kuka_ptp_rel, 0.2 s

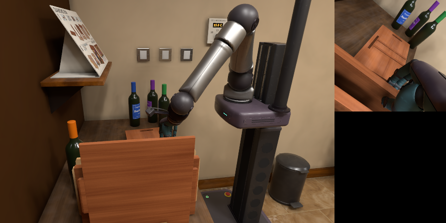R joints -57 45 -24 99 -19 58 136, 453 176 189, 7 1 -100, 9 -100 0, 10, tips 15 35 124, 21 60 125, 4 59 125, -12 57 122, -28 57 109. Torso joints 734. Base. Camera 584 945 631, -17 -92 -37, -99 17 2

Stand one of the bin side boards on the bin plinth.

PTP_REL {A1 -0.14, A2 -0.28, A3 -0.03, A4 0.20, A5 -0.03, A6 0.12, A7 0.04}
GRIP(0.0)
SET_thumb({thumb_x 0.7, thumb_y 5.4, thumb_z -2.9})
SET_index({index_x 0.0, index_y -3.7, index_z -1.7})
SET_middle({middle_x -0.1, middle_y -2.5, middle_z -1.2})
SET_ring({ring_x -0.1, ring_y -1.4, ring_z -1.1})
